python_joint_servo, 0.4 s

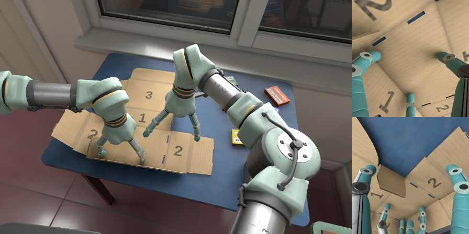R joints 86 32 -86 75 -120 108 3, 570 -186 53, -8 13 -99, -99 -10 7, 142, tips 0 -80 148, 71 41 147, -86 49 137. L joints 90 6 -101 83 -118 95 46, 498 -38 16, 1 0 -100, 100 -5 1, 121, tips 0 66 146, 61 -35 145, -61 -35 145. Torso joints 202. Base. Camera 194 -214 620, 58 4 -81, 10 -99 2
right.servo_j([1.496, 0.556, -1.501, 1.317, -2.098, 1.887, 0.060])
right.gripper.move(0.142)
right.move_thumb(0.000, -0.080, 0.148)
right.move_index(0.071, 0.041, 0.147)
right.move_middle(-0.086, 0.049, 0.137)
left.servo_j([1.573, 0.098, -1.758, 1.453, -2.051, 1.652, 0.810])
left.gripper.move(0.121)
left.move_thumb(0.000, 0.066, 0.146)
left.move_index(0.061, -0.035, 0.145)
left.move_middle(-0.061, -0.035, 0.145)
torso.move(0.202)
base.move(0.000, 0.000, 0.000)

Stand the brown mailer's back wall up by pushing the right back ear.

right.servo_j([1.495, 0.566, -1.502, 1.328, -2.096, 1.887, 0.052])
right.move_index(0.070, 0.040, 0.147)
left.servo_j([1.537, 0.101, -1.775, 1.451, -2.072, 1.624, 0.821])
left.gripper.move(0.106)
left.move_thumb(0.000, 0.067, 0.147)
left.move_index(0.057, -0.033, 0.146)
left.move_middle(-0.057, -0.033, 0.146)
